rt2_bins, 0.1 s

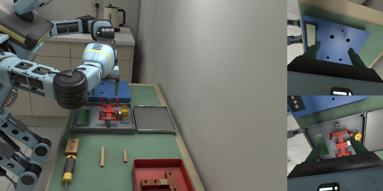R 468 -125 922, 0 1 -100, 100 0 0, 90. L 471 130 922, 1 -1 -100, 100 -1 1, 90. Base. Camera 462 -1103 1393, 17 89 -43, 99 -14 9

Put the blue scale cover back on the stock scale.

0 128 128 128 128 128 128 45 128 128 128 128 128 128 46 128 139 128
